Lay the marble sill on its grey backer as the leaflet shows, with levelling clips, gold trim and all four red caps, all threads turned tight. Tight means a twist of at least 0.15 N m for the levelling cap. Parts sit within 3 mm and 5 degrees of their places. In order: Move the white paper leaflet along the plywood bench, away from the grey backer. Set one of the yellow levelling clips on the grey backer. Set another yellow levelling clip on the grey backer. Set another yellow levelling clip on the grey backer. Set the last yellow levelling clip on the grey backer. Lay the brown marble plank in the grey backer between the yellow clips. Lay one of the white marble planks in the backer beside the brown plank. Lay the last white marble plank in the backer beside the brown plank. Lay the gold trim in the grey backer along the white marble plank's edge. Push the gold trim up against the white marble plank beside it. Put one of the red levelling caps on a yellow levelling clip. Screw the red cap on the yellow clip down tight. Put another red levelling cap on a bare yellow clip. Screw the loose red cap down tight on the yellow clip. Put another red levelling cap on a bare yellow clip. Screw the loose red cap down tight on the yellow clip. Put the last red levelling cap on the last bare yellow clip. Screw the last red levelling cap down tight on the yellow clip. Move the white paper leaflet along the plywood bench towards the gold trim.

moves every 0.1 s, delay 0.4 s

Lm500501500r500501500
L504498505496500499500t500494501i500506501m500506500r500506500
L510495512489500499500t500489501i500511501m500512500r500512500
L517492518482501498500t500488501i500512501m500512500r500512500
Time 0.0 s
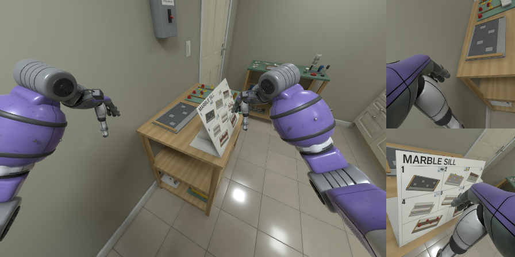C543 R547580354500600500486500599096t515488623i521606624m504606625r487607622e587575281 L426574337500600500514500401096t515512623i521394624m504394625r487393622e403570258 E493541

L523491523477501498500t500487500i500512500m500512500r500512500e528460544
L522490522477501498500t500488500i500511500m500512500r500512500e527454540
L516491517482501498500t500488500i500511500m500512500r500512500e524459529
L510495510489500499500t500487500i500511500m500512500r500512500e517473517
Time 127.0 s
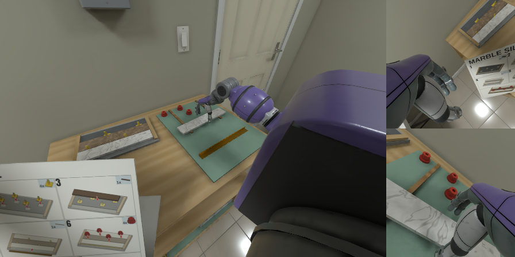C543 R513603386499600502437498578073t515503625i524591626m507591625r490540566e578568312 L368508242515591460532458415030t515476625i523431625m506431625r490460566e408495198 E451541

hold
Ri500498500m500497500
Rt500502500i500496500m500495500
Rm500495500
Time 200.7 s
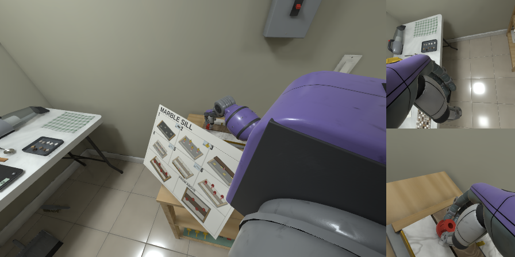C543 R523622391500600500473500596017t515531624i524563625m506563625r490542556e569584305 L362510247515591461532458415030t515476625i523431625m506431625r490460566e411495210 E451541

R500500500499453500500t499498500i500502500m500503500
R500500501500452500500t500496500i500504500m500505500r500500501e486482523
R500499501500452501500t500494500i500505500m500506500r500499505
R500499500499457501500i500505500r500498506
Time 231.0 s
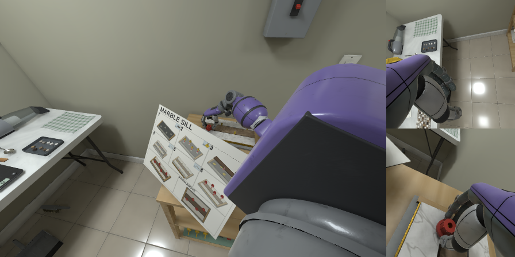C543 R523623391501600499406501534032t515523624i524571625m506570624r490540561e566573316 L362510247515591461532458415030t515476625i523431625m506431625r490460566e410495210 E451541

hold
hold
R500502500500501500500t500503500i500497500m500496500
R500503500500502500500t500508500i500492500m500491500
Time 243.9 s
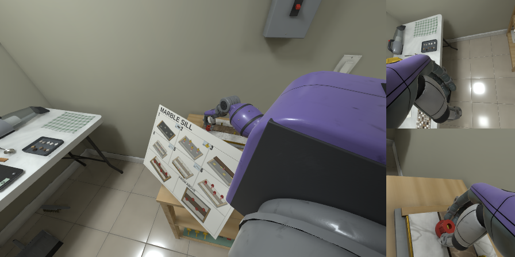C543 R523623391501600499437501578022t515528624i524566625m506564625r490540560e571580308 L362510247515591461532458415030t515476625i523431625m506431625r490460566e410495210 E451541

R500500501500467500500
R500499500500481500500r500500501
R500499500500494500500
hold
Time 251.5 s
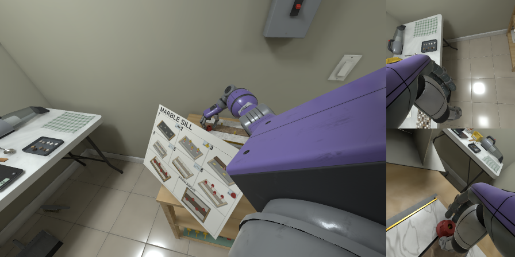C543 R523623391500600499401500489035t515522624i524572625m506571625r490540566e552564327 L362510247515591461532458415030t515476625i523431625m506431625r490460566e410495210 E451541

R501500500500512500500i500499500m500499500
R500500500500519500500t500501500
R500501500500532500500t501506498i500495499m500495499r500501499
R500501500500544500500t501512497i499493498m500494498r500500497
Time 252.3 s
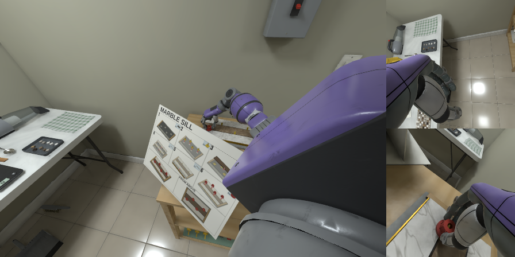C543 R523624392501600500403501523019t515530624i524565625m506564625r490540565e564572318 L362510247515591461532458415030t515476625i523431625m506431625r490460566e411495210 E451541

R500500501501536501500r500500497
hold
R500500501500503500500i499493498r500501497
hold
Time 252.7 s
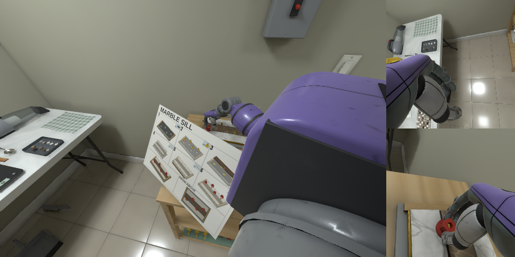C543 R523625391501600500444501583016t514532623i524564625m507562624r490540561e572580307 L362510247515591461532458415030t515476625i523431625m506431625r490460566e410495210 E451541

Rt503510498i499495499m499497499
R499499501499498499500t501504499i500498499m500499499r500500501
R499497501499495499500t500499500i500501500m500501500r500499501
R500497500499484500500i500501500
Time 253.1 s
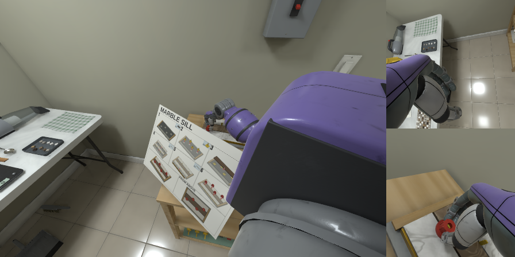C543 R523625391500600501473499596016t514531624i523563625m507561624r490540559e568585304 L362510247515591461532458415030t515476625i523431625m506431625r490460566e410495210 E451541

R500499500499471500500t500499500i500502500m500502500
R500500500499460500500t500498500i500502500m500503500
R500500500499454500500t500496500i500504500m500505500r500500501
R500500500499452501500t500494500i500506500m500508501r500500504e488483523
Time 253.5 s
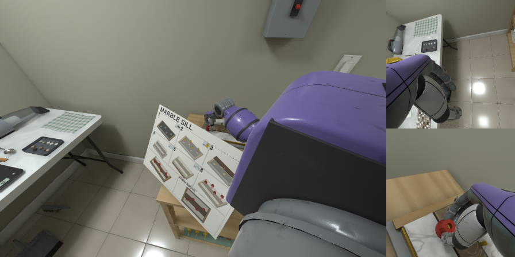C543 R523624391501600500470500595018t514530624i524564625m506562624r490541558e569585305 L362510247515591461532458415030t515476625i523431625m506431625r490460566e410495210 E451541

R500500501500452501500t501495500r500500505
R500499500500456501500r500500505
R500499500500463500500r500500504
R500500500500467500500
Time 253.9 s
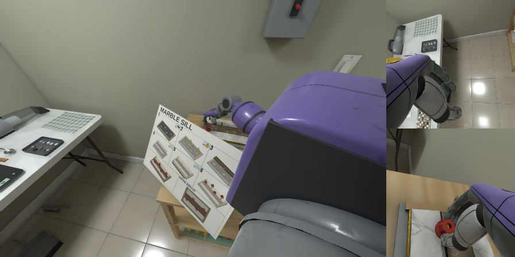C543 R523624391501600499425502567024t514527624i524567625m506565624r490540558e572577310 L362510247515591461532458415030t515476625i523431625m506431625r490460566e410495210 E451541

R500500500500478500500
Rr500500501
hold
hold
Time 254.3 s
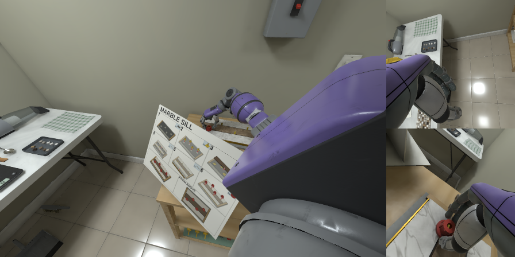C543 R523624391500600500400501509034t515523624i524572625m506572625r490540564e560569322 L362510247515591461532458415030t515476625i523431625m506431625r490460566e411495210 E451541

R500501500500501500500t500501500i500498500m500498500
R500502499500502500500t500507500i500493500m500492500
R500501499500505500500t500508500i500491500m500492500
R500500500500507500500t500504500i500499500m500498500r500500499
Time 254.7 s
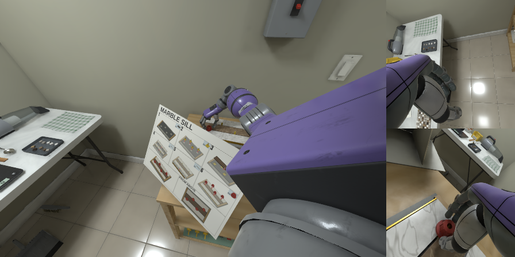C543 R523624391500600500401500489034t515522624i524572625m506572625r490540566e553564327 L362510247515591461532458415030t515476625i523431625m506431625r490460566e411495210 E451541

R500500501500512500500t500499500i500499500m500498500r500501500
R501501501501518500500t500503500i500496500m500495500
R501501500501531500500t500503500i500495500r500500501
R501501499500543500500t500504500i500495500m500499500
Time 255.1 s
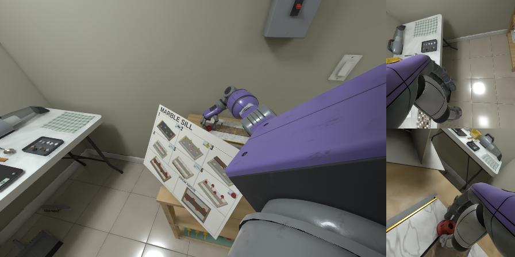C543 R523624391501600500400500493023t515527624i524566625m506565625r490540566e555565325 L362510247515591461532458415030t515476625i523431625m506431625r490460566e411495210 E451541

R500502499500548500500i499499500m500498499e525523468
R500502499500551500500t501507498i499496499m500495498r500500498e511527470
R501502500500553500500t502512497i499494498m499491497r500500497
R501502500501552500500t503513496r500500497
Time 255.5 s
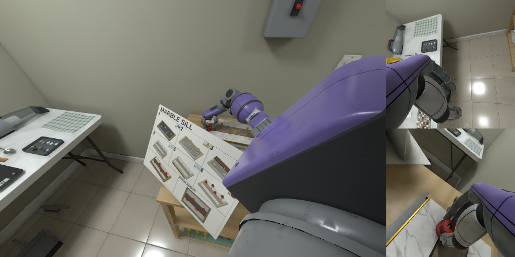C543 R523624391501600500403501522019t515529624i524563626m507563626r490541566e565571319 L362510247515591461532458415030t515476625i523431625m506431625r490460566e411495210 E451541

R501501500501537500500i498493497r500500497
Rr500500497
Rt501511497r500500497
R500500501500500500500i499493498m500494497r500500497
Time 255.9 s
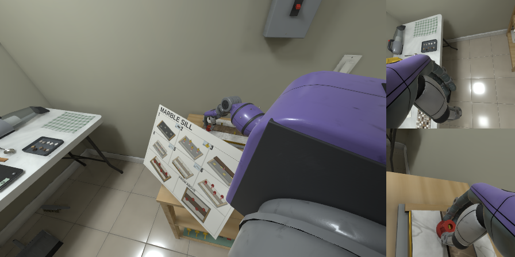C543 R523624391501600499443501582017t514530624i524563626m506563626r490540565e571581307 L362510247515591461532458415030t515476625i523431625m506431625r490460566e410495210 E451541

Rt500510497i499494498m500495497
R500499500500499500500t500504499i500498499m500498499r500501500
R500498500500496499500t501500500i500501500m500500501r500500502
R501498500500484500500t500499500i500501500m500501500
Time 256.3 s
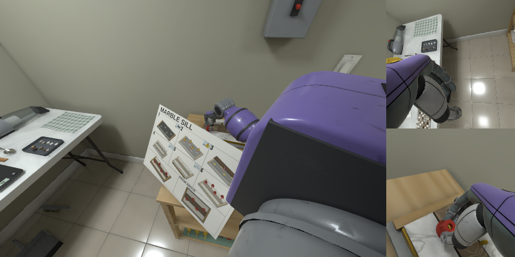C543 R523624391500600500473500596016t516531624i524563625m506561625r490540561e569585304 L362510247515591461532458415030t515476625i523431625m506431625r490460566e411495210 E451541

R500498500500471500500t500498500i499502500m500502500e511487506
R500499500500460500500t499498500i499502500m500503500
R500500500500454500500t500496500i500504500m500505500
R501500500500453501500t499494500i500506500m500509500r500500502e490482523
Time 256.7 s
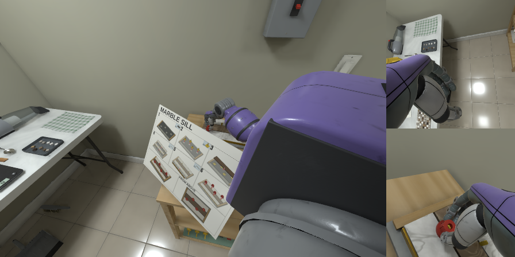C543 R523624391501600500470500595018t516530624i524563625m506562626r490541560e569585305 L362510247515591461532458415030t515476625i523431625m506431625r490460566e410495210 E451541

R500499500499453501500m500507499r500500503
R499499500500455500500i500503500m501504500r500500504
R500499501500460500500
R500500500500466500500
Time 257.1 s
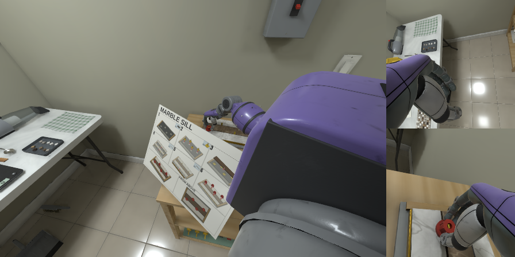C543 R523624391501600500425501566024t516527624i523566625m506566626r490540561e572577310 L362510247515591461532458415030t515476625i523431625m506431625r490460566e410495210 E451541

R500499500500480500500r500500501
hold
hold
R500500500500500500500
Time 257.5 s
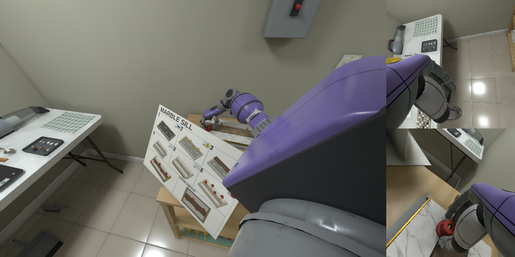C543 R523624391500600500400500508034t515522624i524571625m506572625r490540565e560569322 L361510247515591461532458415030t515476625i523431625m506431625r490460566e410495210 E451541

R500501500
hold
Rt500503500i500497500m500496500
R500501500500501500500t500508500i500492500m500490500
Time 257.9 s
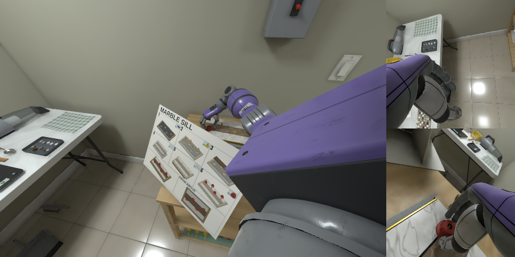C543 R523624391500600500400500490035t515522624i524571625m506572626r490540566e553565326 L362510247515591461532458415030t515476625i523431625m506431625r490460566e410495210 E451541

R500502501501502500500t500501500i500499500m500499499
R500502501501505500500t500506499i500498500m500497499r500500499
R500501500500508500500t500501500i500498500m500496500r499500500
R500500500500512500500t500503500i500496500m500496500r500500501
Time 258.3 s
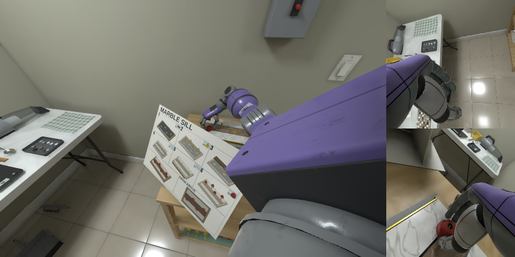C543 R523624391500600500401500490034t515523624i524571625m506572626r490540566e553565326 L362510247515591461532458415030t515476625i523431625m506431625r490460566e410495210 E451541

R500501500500519500500t500502500i500495500m500496500r500500501
R501501500500532500500t500504500i500495500m500497500
R501501500500544500500t500502500i500499500m500499500r500500499
R500501499500549500500t501508498i499498499m499497499r500500498e526523468
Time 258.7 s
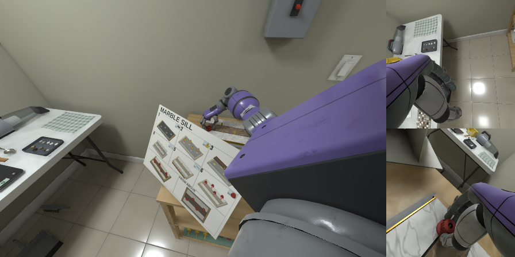C543 R523625391500600500400500497023t515528624i524567625m507566625r490540566e556567324 L362510247515591461532458415030t515476625i523431625m506431625r490460566e410495210 E451541

R500502499500550500500t502513496i499495498m499494497r500500497e509528471
R500502500501553500500i499494498r500500497
R501501500501552500500t503513497i499492498m500492498r500500497
R501500501501535500500r500500497
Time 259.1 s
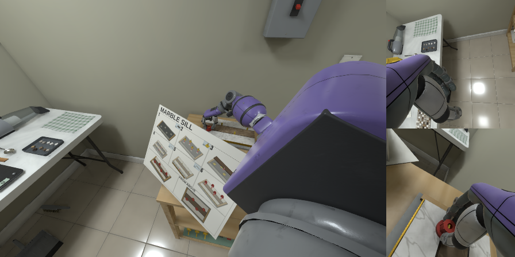C543 R523625391501600500409501541019t515529624i524563626m507563625r490540566e569573315 L362510247515591461532458415030t515476625i523431625m506431625r490460566e410495210 E451541

R501500501500515500500r500500497
Rt505513496r500500497
hold
Rt504511497i498494498m500496498r500500498
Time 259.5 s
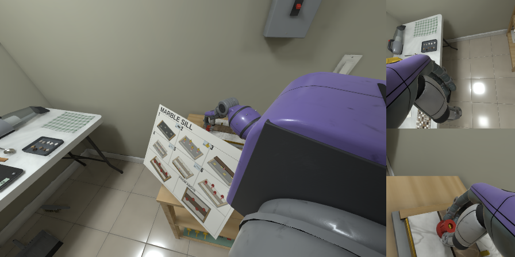C543 R523624391500600500460500592017t513531624i525564626m506563625r490540563e570584305 L362510247515591461532458415030t515476625i523431625m506431625r490460566e411495211 E451541

R500500500500497500500t501504499i499498499m500498499r500500501
R500500500500493500500t500499500i500501500m500501500
R500500500500481500500t500499500m500501500
R500500500500467500500t500498500i500502500m500502500e510485508
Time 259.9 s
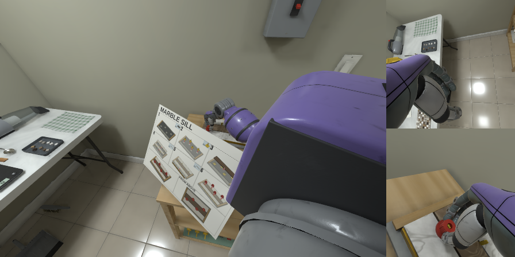C543 R523624391500600500473500596016t513531624i524563626m506561625r490540559e568585304 L362510247515591461532458415030t515476625i523431625m506431625r490460566e411494210 E451541

R500500500500460500500t500498500i500502500m500503500
R499500500500461500500t500495500i500505500m500507500r500500501
R500499500500475500500t501496500m500508500r500500503
R500499500500491501500m500508500r500500504
